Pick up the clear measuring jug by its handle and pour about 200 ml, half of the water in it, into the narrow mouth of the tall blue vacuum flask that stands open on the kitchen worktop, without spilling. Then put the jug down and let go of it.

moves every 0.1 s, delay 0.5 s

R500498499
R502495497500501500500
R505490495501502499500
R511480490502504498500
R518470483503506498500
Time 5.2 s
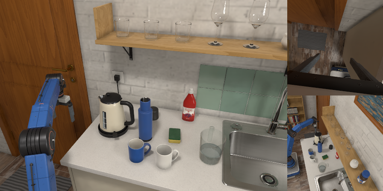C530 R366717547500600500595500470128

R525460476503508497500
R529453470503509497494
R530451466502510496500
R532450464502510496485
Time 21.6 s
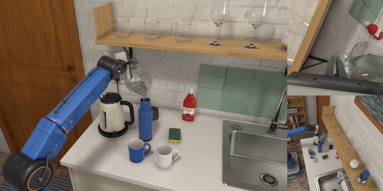C530 R489616533537532587518590460010

R499495497
R500495497502500501500
R499495497
R499495497502500501500
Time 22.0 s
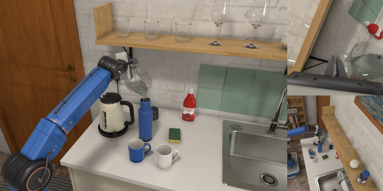C530 R489615533537530588517591462010

hold
R498500499498500499500
R497505501494500497500
R496511505490500495500
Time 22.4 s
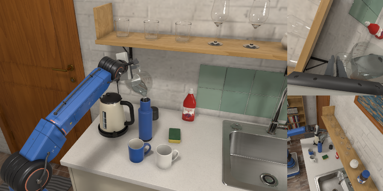C530 R490614532537528589515592465010

R495516508487500494500
R494516510486500494500
R494513509487500494500
R495511508489500495500
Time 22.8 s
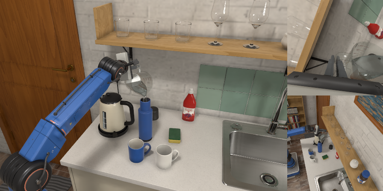C530 R490615532537529588516592463010

R495508506492500496500
R497503502495500498500
R498500500498500499500
hold
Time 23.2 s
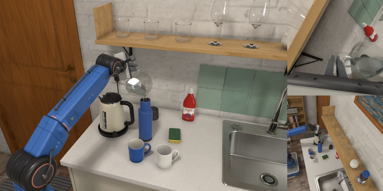C530 R488622535540541582523582448010

hold
hold
hold
hold
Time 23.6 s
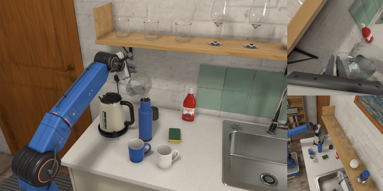C530 R487625537542548577526575440010

hold
hold
hold
hold
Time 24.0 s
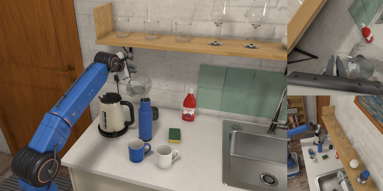C530 R487625537542547578526575440010

hold
hold
hold
hold
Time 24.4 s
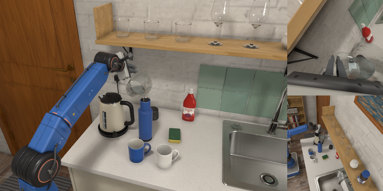C530 R487625537542547578526575440010

hold
R498493497
R497488494500499500500
R497479487500498500500
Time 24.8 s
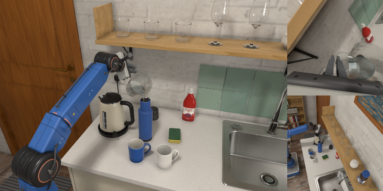C530 R487625537542547578526575440010

R499470482500497499500
R504462474
R512459469498500499500
R523462465496503498500
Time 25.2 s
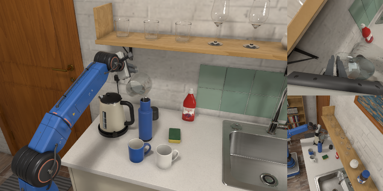C530 R487624537542547578526575440010

R534470465495505497500
R545484466493508496500
R551496468491510495500
R554510473489511495500
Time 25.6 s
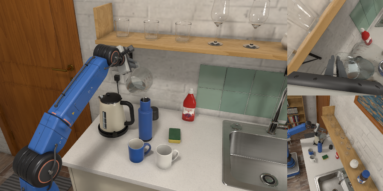C530 R488613529539548579528575440010

R553518476489511496500
R551526479489511496500
R548531480488510496500
R545536482488509497500
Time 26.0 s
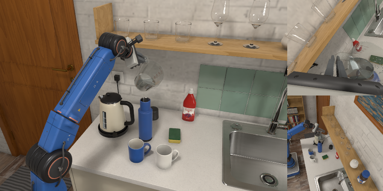C530 R503604515547553571526569432010

R543538483488508498500
R542540483488508498500
R540542484488508499500
R538543484488507499500
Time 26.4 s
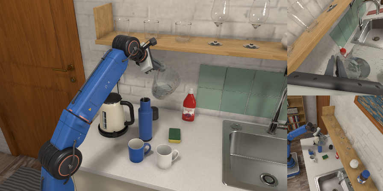C530 R525613506559559555519556419010

R537543484488507499500
R536543483488507499500
R536544484488507500500
R536544483488507500500
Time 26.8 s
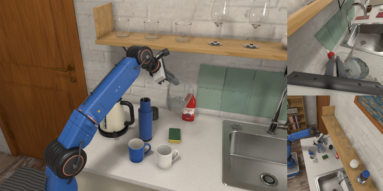C530 R543629499566565539511542410010

R535544482488508500500
R535544482488508500500
R534543481488508500500
R533544480489508501500
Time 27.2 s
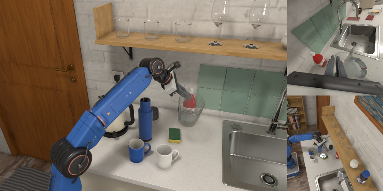C530 R558647493569569522503527404010

R532544481490508501500
R528543482491507501500
R523539484492507500500
R516532488494505500500
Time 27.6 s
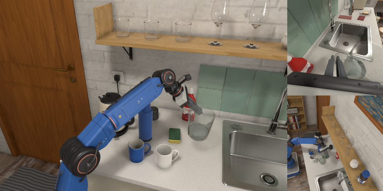C530 R573666486570571505494513401010

R510525493496503501500
R504518495498502501500
R501512497
R499506498
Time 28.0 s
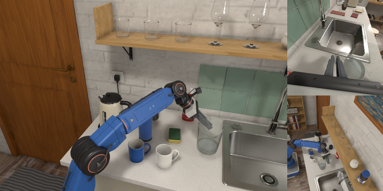C530 R587686478568572487482500402010

R499503499498500500500
R499500499
hold
hold
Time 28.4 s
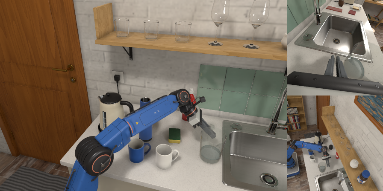C530 R590696477567572483479497402010

R499497499499500500500
hold
hold
hold
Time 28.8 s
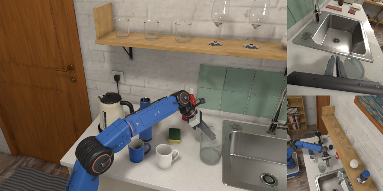C530 R590697476567572482479495402010

hold
hold
hold
hold
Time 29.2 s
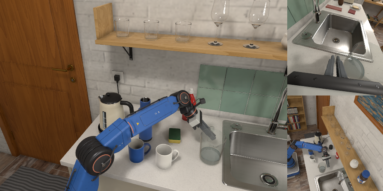C530 R590697476567572482479495402010

R498497499499500500519
R499497499500500500500
hold
hold
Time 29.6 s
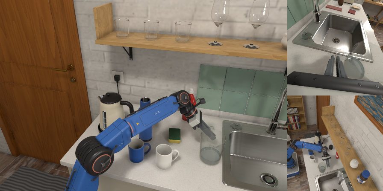C530 R590697476567572482479495402010

hold
R497496500
R493494501
R489488503
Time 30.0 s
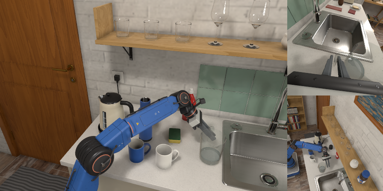C530 R590697476567572482479496402029

R484482504
R480477504
R476473505
R474468506501500500500
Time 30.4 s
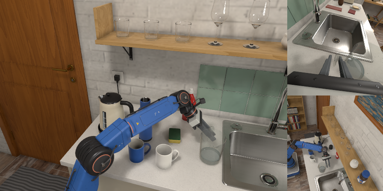C530 R590697476567572482479495402029

R470463507
R471462506
R475465506
R482473504
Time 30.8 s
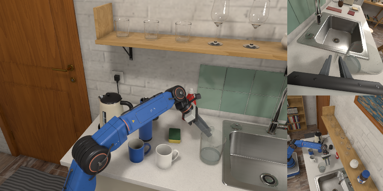C530 R584690478567572482479495402029

R488481501
R493489500
R496494500
hold
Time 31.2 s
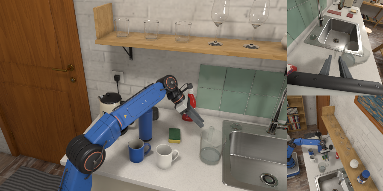C530 R573677481567572483479496402029

hold
hold
hold
hold
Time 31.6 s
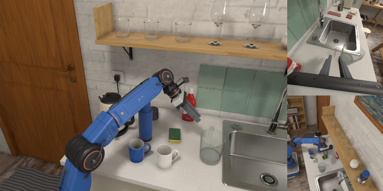C530 R568670482567572483479496402029

hold
hold
hold
hold
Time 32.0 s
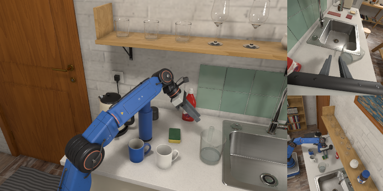C530 R568670482567572483479496402029

hold
hold
hold
hold
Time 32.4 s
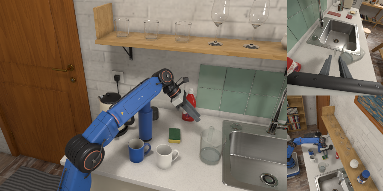C530 R568670482567572483479496402029

hold
hold
hold
hold
